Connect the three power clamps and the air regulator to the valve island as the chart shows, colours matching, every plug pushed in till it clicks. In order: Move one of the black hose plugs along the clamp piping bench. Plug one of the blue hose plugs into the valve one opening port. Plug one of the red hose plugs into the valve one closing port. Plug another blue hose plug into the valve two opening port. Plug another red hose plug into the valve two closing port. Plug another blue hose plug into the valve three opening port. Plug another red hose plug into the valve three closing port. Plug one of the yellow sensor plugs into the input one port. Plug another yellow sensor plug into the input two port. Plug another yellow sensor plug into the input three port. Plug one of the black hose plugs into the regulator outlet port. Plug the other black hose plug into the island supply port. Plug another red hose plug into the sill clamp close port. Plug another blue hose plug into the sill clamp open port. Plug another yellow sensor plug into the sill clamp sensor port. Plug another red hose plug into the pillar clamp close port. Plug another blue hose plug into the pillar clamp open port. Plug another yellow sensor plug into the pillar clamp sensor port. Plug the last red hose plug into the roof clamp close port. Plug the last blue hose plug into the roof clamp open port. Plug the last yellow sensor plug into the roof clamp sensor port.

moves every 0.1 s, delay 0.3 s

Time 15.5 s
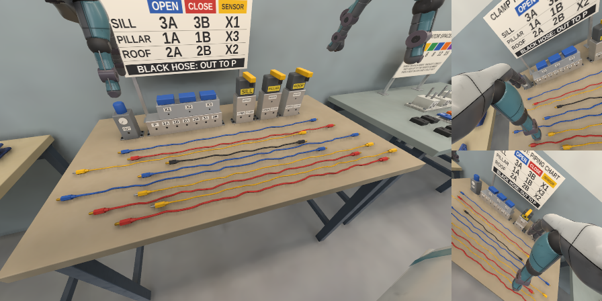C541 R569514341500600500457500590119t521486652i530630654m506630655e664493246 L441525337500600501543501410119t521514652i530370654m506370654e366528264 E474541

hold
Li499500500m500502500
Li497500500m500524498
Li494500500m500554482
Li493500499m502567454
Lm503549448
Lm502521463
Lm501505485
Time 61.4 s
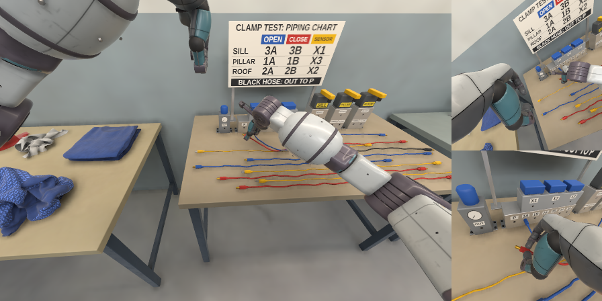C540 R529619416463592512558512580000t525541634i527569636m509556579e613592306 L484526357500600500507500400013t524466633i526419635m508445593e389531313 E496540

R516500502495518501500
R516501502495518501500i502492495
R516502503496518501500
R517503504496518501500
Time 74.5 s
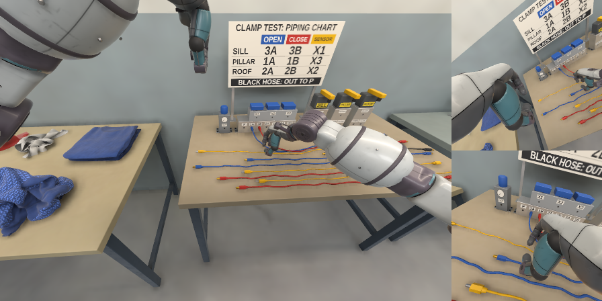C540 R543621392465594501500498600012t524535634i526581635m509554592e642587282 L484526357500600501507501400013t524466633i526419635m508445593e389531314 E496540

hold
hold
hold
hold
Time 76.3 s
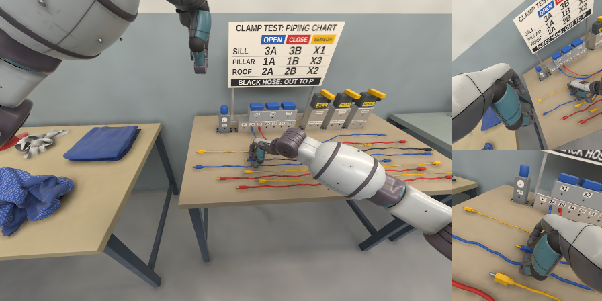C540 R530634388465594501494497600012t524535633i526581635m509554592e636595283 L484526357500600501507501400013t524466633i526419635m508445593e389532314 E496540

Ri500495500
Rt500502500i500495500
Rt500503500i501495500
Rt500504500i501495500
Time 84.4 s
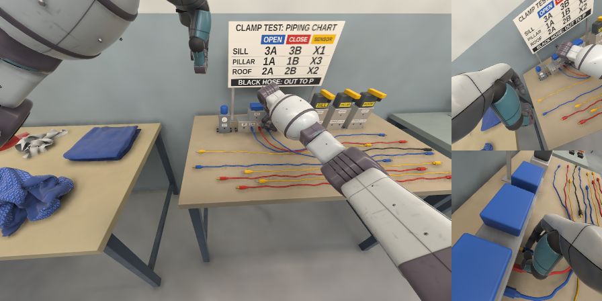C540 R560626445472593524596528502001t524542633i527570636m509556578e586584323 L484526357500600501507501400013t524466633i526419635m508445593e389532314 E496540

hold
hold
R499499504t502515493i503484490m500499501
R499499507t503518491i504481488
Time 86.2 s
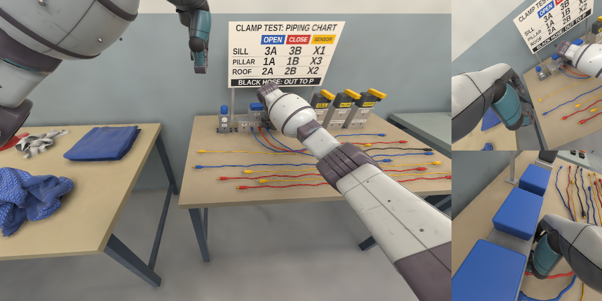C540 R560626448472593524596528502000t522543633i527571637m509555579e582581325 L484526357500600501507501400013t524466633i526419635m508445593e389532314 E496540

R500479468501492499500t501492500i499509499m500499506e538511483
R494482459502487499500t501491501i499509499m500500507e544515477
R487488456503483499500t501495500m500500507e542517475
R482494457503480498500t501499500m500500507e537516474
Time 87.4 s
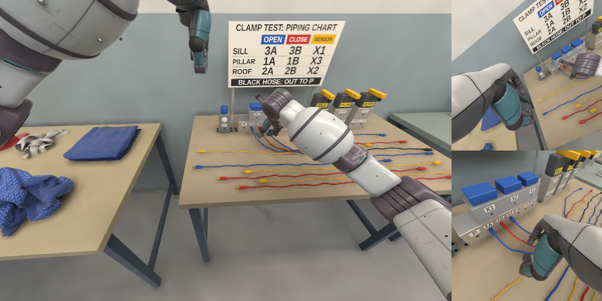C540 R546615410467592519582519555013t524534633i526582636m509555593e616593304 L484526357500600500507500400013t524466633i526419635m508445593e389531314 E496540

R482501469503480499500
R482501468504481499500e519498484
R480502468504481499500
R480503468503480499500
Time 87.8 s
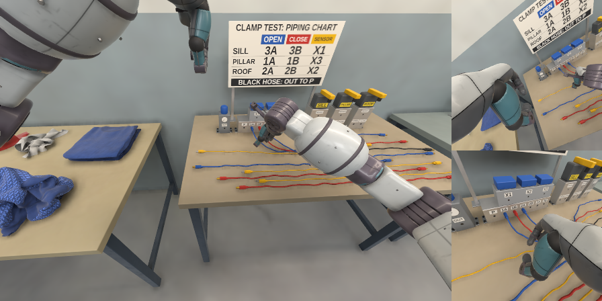C540 R539615397465593514564513576013t524534633i526581636m509555593e624595297 L484526357500600500507500400013t524466633i526419635m508445593e389531314 E496540

R479503468503480498500
R478503468504480498500
R476505467504480499500
R473507467503480499500e507500491
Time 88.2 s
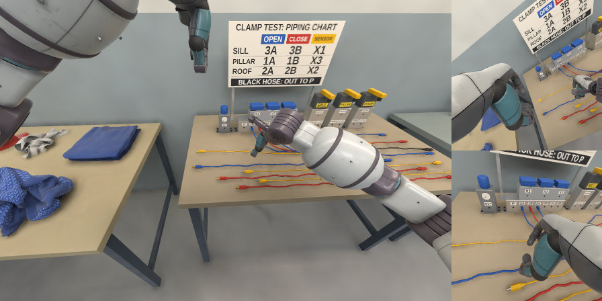C540 R530615383464593509541507591013t524534633i526581636m509555593e631594290 L484526357500600500507500400013t524466633i526419635m508445593e389531314 E496540

R469510468503481499500e503502494
R466514472503482499500e497506498
R466517477503484499500e493511501
R471515486502489500500e490511503
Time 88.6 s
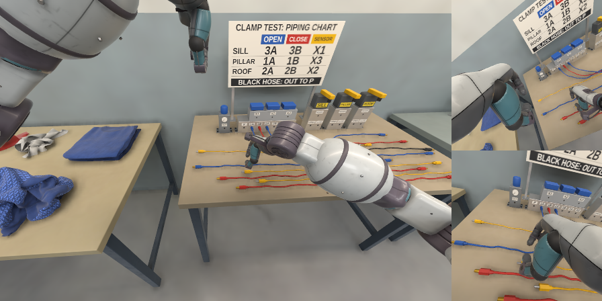C540 R520618369465594505514500599013t524534633i526581636m509555593e634595286 L484526357500600500507500400013t524466633i526419635m508445593e389532314 E496540

R478513493501494500500
R489507497
R496504498
R500500500
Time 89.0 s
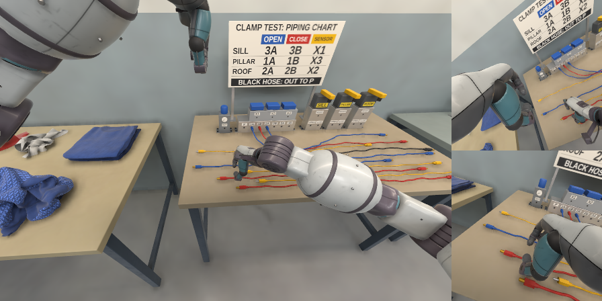C540 R507624361466594502495496600013t524534633i526581636m509555593e631599286 L484526357500600500507500400013t524466633i526419635m508445593e389532314 E496540

hold
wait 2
R492503498
R484507497
R481514496499500501500
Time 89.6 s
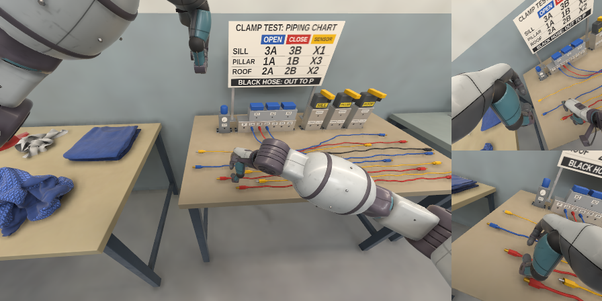C540 R505625361466594502494496600013t524534633i526581636m509555593e630600287 L484526357500600501507500400013t524466633i526419635m508445593e389532314 E496540

R484518497
R490518498500501500500
R495515499
R499509499
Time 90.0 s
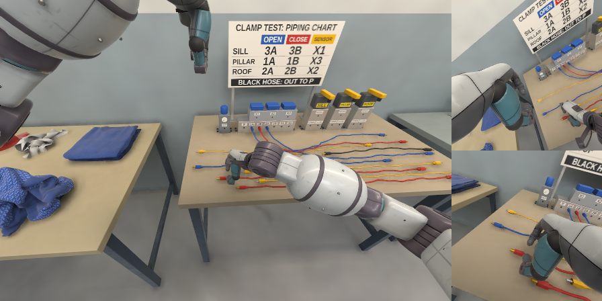C540 R500628360466594501494497600013t524534633i526581636m509555593e626604288 L484526357500600501507500400013t524466633i526419635m508445593e389532314 E496540

hold
hold
hold
R500502501
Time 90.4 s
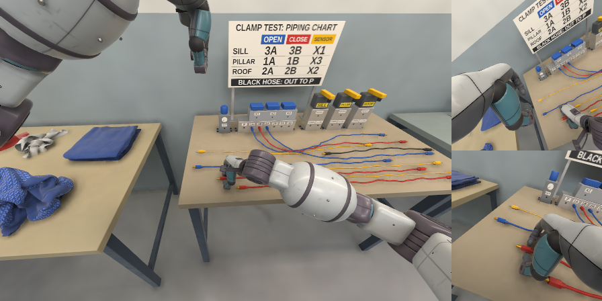C540 R497634359466594501495497600013t524535633i526581636m509555593e623607287 L484526357500600500507500400013t524466633i526419635m508445593e389532314 E496540

R500503501e501498501
R500503500
hold
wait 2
Rt500502501i501496500
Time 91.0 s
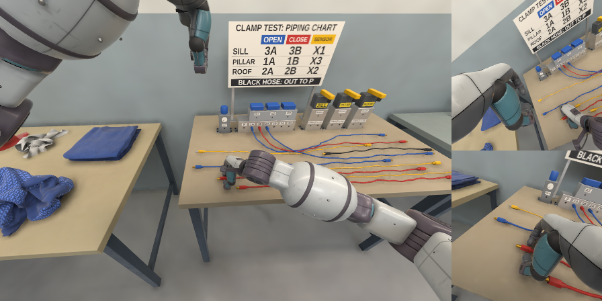C540 R498634359466594501495497600013t525535633i526581636m509555593e623607288 L484526357500600501507501400013t524466633i526419635m508445593e389532314 E496540

Rt500504501i501495500
Ri501495500
Ri500495500
Rt499502500i500495500
Rt499502500i500495500
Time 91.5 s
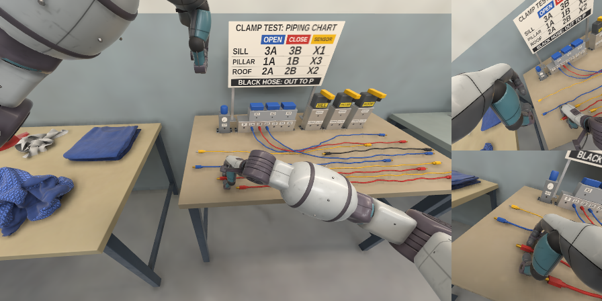C540 R498634359466594501495497600009t525537633i527578636m509555593e623607288 L484526357500600501507501400013t524466633i526419635m508445593e389532314 E496540

Rt499503500i501495500
Rt499503501i500498500
Rt499500500i500498499
Rt500502499i501497498m500499497
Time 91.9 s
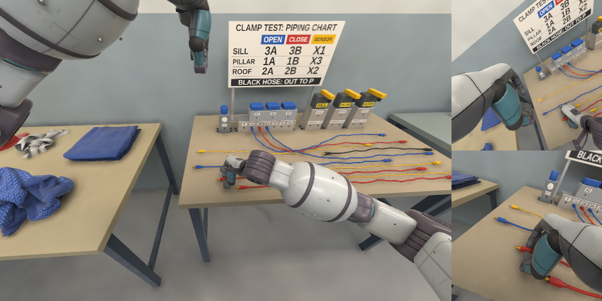C540 R498634359466594501495497600003t525539633i527572636m509555593e623607288 L484526357500600501507501400013t524466633i526419635m508445593e389532314 E496540

R500499502m500499496
R502490505t500504499i501495498
R506481513499504501500m500500497
R512477523498509501500t500504499m500500497
R516478533497514501500t500505499m500500496
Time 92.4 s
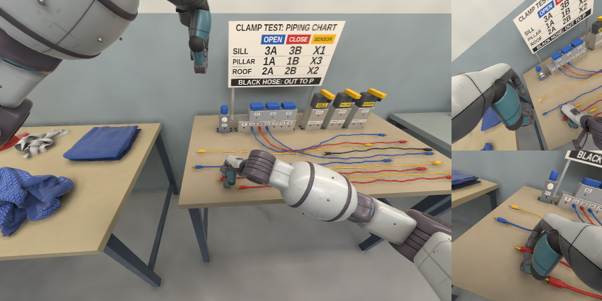C540 R498634359466594501495497600001t525540633i528570635m509554590e623607288 L484526357500600500507500400013t524466633i526419635m508445593e389531314 E496540

R521482539496517501500t500504499m500500496e493491514
R523487540496518502500m500500496e492491513
R524490540496519502500m500500497e491494512
R523493537496519501500i501496498m500501497e489497512
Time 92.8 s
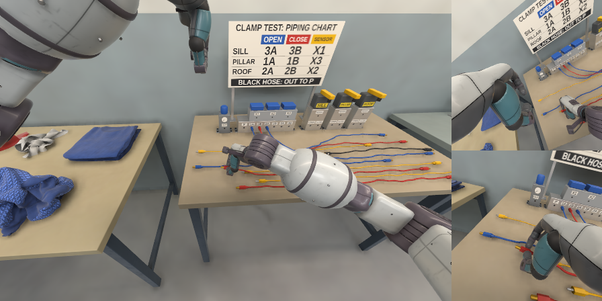C540 R503625370464593503510500600000t525541633i527569635m509554586e622604292 L484526357500600501507501400013t524466633i526419635m508445593e389531314 E496540

R524494535496519501500t500505498i501495498m500501497e489497512
R524495532497520501500i501494497e489497511
R525495530497520501500t500506497m500501498e489497510
R526496529496519501500t500507497i501493496e490496510
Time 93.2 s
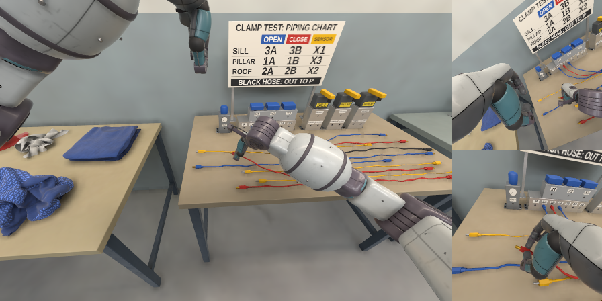C540 R513621386463593507535507593000t525541633i528569636m509555581e618601297 L484526357500600501507501400013t524466633i526419635m508445593e389531314 E496540

R528497527496519501500e491495509
R529498525496519501500e492496508
R531497523497519501500e494495507
R533499520496519501500
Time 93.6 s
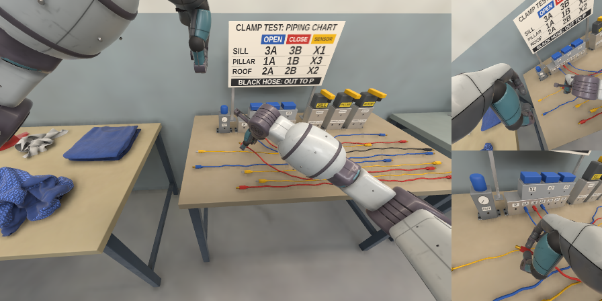C540 R524619399463592511559514580001t525542633i527569636m509556579e614600301 L484526357500600501507501400013t524466633i526419635m508445593e389531314 E496540

R535499518496519501500
R536500517496519501500
R538500515496519501500
R540501515496519501500e500493505
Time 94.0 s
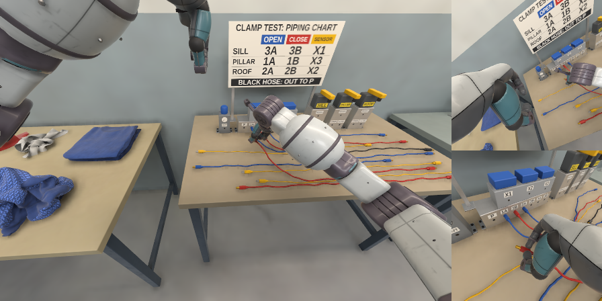C540 R537619408464592516578520560001t525542633i527569636m509556579e612598303 L484526357500600501507501400013t524466633i526419635m508445593e389532314 E496540

R542503515496519501500e500492505
R543505517496519500500e498493506
R543510520496519501500e494494507
R537514525496517501500e489494511
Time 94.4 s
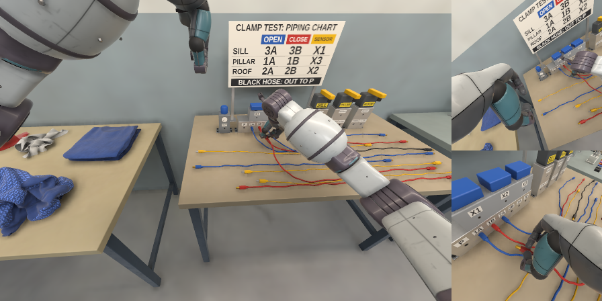C540 R553619415467592519590525535001t525542633i527569636m509556579e611597305 L484526357500600501507501400013t524466633i526419635m508445593e389531314 E496540

R526515531497513500500e482492515
R513515530499508499500e479492516
R504510526
R500504516501501499500
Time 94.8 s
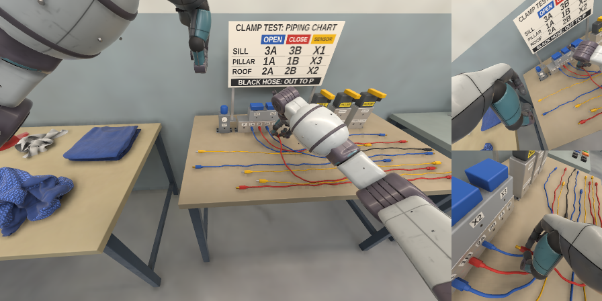C540 R570623424469593522595529510001t525542633i527569636m509556579e609594308 L484526357500600501507501400013t524466633i526419635m508445593e389531314 E496540

R499501507
Rt501506497i501494497
Rt501504498i501496498m500500499
Rt501503499i501497499m499500500
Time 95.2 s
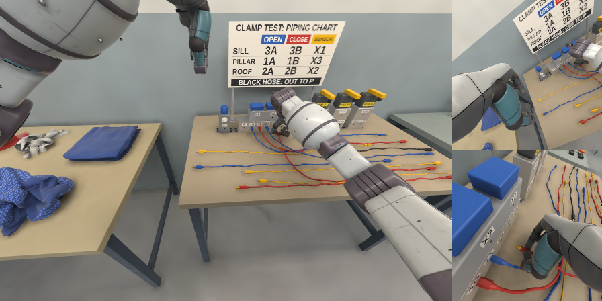C540 R572627433471593522596529504001t525542633i527569636m509556579e602591314 L484526357500600500507500400013t524466633i526419635m508445593e389532313 E496540

Rt500503499m500500501
hold
Ri500497498
hold
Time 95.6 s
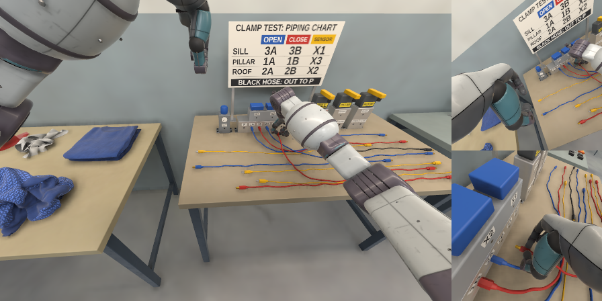C540 R572627433471593523596528505001t525542633i528570636m509556579e601591314 L484526357500600501507500400013t524466633i526419635m508445593e389532314 E496540

hold
hold
R500499506499499501500
R500498512
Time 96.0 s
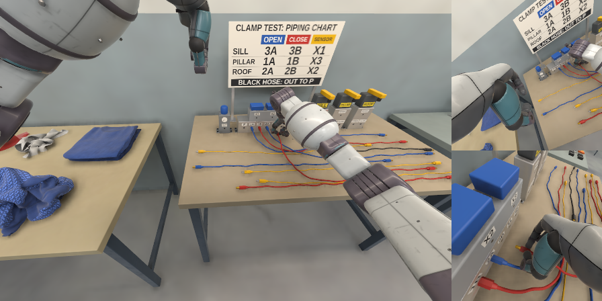C540 R572627433472593523596528505001t525542633i527570636m509556580e601591314 L484526357500600500507500400013t524466633i526419635m508445593e389532314 E496540

R499497517
R499499517t501504498i501496498
R499499515
R500500512
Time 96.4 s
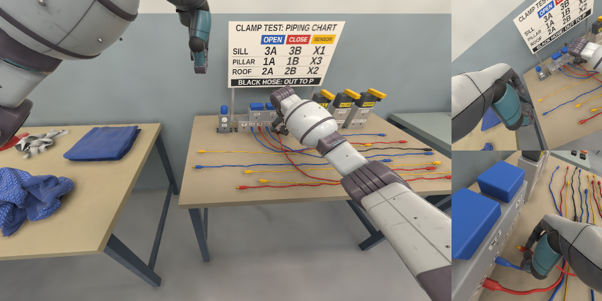C540 R572627436470593522595529506001t525542633i527570636m509556580e599590315 L484526357500600501507501400013t524466633i526419635m508445593e389532314 E496540

R500499509t501505498i501495498m500500499
R499499508t500503499i500497499
R499500505m500499500
R500500503i500497498
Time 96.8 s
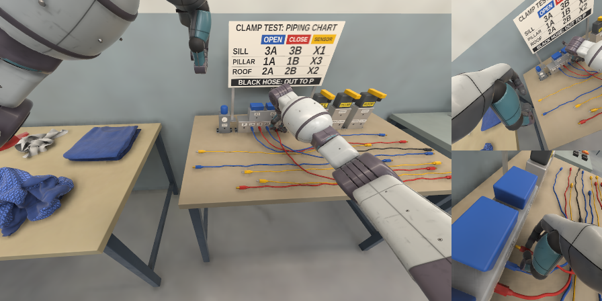C540 R571626442470593521595529505001t525542633i527570636m509556580e594586319 L484526357500600501507500400013t524466633i526419635m508445593e389532314 E496540

R500500502i501496498m500500501
Rt501504498i501495497
Rt501505498m500501500
Ri501494497m500500499
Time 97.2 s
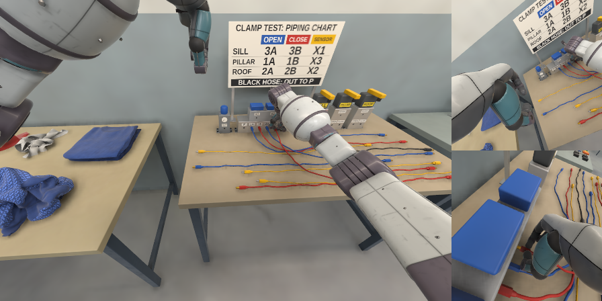C540 R571626444470593522596529505000t525542633i527570636m509555579e592585321 L484526357500600501507501400013t524466633i526419635m508445593e389532314 E496540

Rt502508496i502492495
R499500503t502514493i503486492m500500501
R499500506t503518491i504482489m500500501
R499499508
R499498507t503519490i503481488m500500499
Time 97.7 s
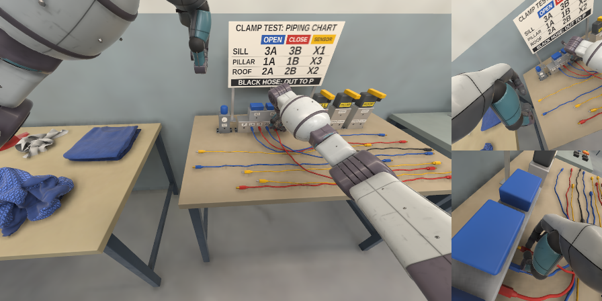C540 R571626444471593522596529505000t525542633i527570636m509556579e592585321 L484526357500600501507501400013t524466633i526419635m508445593e389532314 E496540

R499499507
R499500508
R499500508i504480488
R499499506
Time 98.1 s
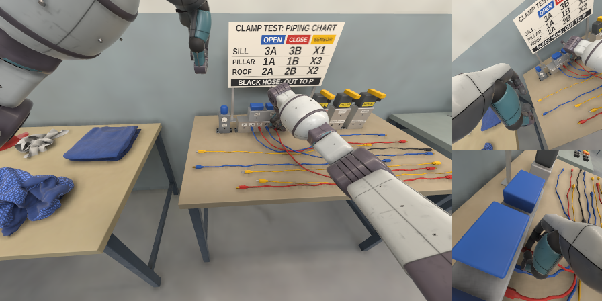C540 R571627446471593521596529505000t524543633i527570636m509556580e590584322 L484526357500600501507501400013t524466633i526419635m508445593e389532314 E496540

hold
hold
Rt504518491
hold
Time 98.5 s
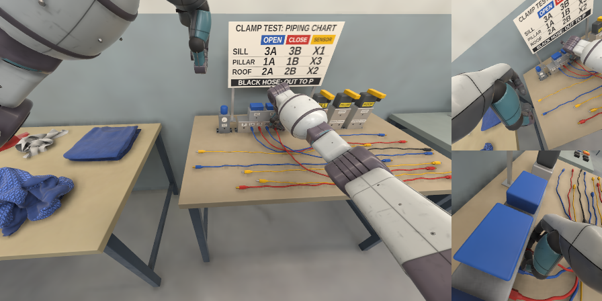C540 R571627448471593522596529505000t523543633i527570637m509556579e588583323 L484526357500600501507501400013t524466633i526419635m508445593e389532314 E496540

hold
Rt502510496i502489494
R499500504t501500500i500499500
R499500503t500499500i500501500
R499499501t501499500
R501493496t500499500i500501500
R502486490t500498500i500501500
R498480479501496500500t500495500i499504499m500500501e525505490
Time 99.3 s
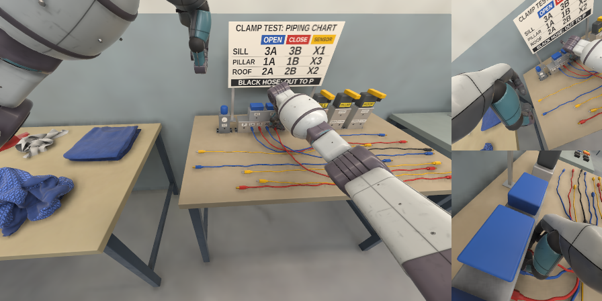C540 R571626448471593522596529505001t522542633i527571637m509556579e588583323 L484526357500600501507501400013t524466633i526419635m508445593e389532314 E496540

R491479469501492500500t501492500i499509498m500499506
R479483463502488499500t501491501i499510498m500500507
R467487463503484499500t501495500i499506499m500500507
R461493465503481499500t501499500m499500507
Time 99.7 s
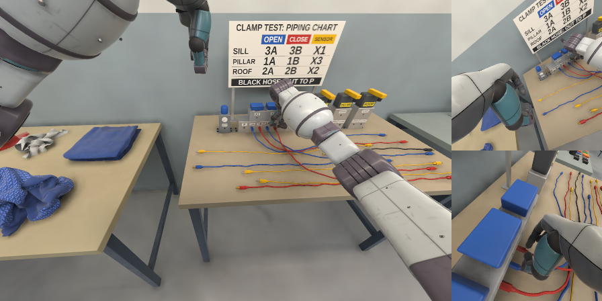C540 R571620442470593522595528509005t523539633i526574637m509556580e594584321 L484526357500600500507500400013t524466633i526419635m508445593e389532313 E496540

R460496467503480499500t501502500m499499506e518512485
R461498470503480499500m500499505e515509487
R461499472504480499500e512509488
R463499473504480499500m500500501e509508490
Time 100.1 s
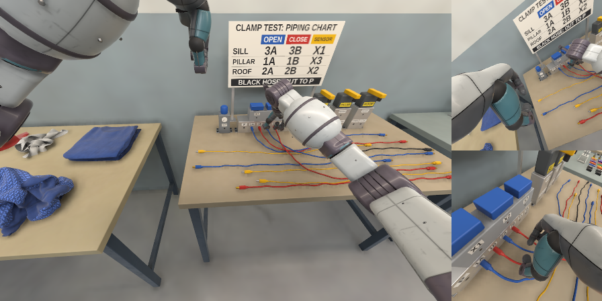C540 R557615427468593520592525532015t524533633i526582636m509555589e604591312 L484526357500600500507500400013t524466633i526419635m508445593e389532314 E496540

R463500474503480499500e508508491
R464501475503480499500e507507492
R464501476504480499500e506506492
R465501476504480499500e506505493
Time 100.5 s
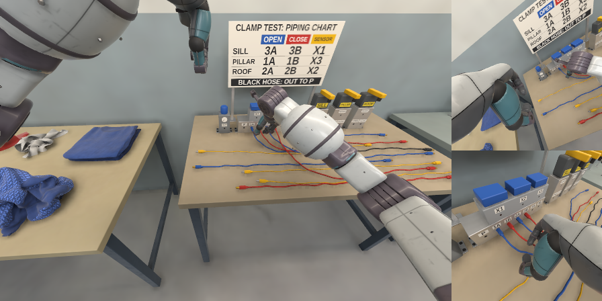C540 R542614415466593516580520557013t524535633i526582636m509554593e609594307 L484526357500600500507500400013t524466633i526419635m508445593e389532314 E496540

R464501476504481499500e504505494
R464501476504481499500e503505495
R463501476504480499500
R463502476504480499500
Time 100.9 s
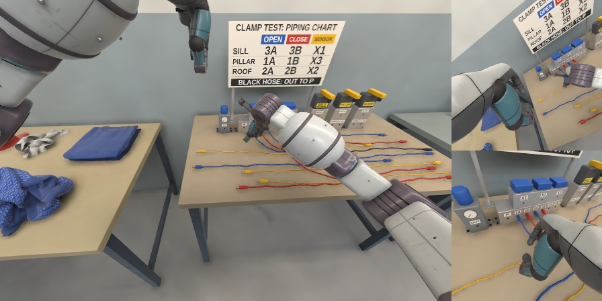C540 R527615405464593512561514578013t524535633i526582636m508554593e612597304 L484526357500600500507500400013t524466633i526419635m508445593e389531314 E496540

R462503475504480500500
R460504475504481500500e497505499
R459506475504481499500e494504501
R456507476504481499500e490505503
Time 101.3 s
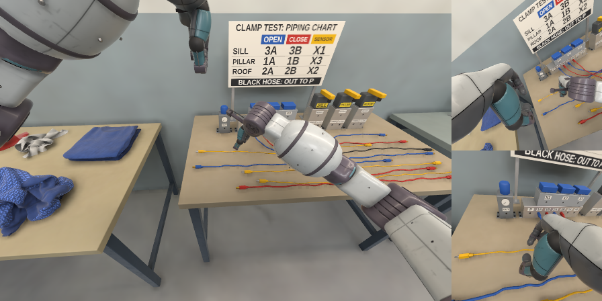C540 R511615395464593508538507592013t524535633i526582636m508554593e612599303 L484526357500600500507500400013t524466633i526419635m508445593e389532314 E496540

R453510476504481499500e486508504
R455513480503483499500e484509505
R459514484503485499500e482509505
R468514490502490500500e484508503
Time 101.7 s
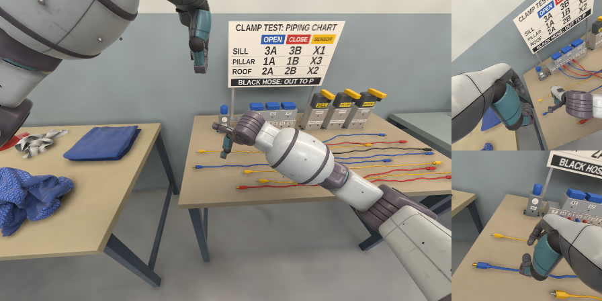C540 R494618384465593503511501599013t524535633i526582636m508554593e609601304 L484526357500600500507500400013t524466633i526419635m508445593e389531314 E496540

R477512494501495501500e487507502
R488507498
hold
R500500500500500500500
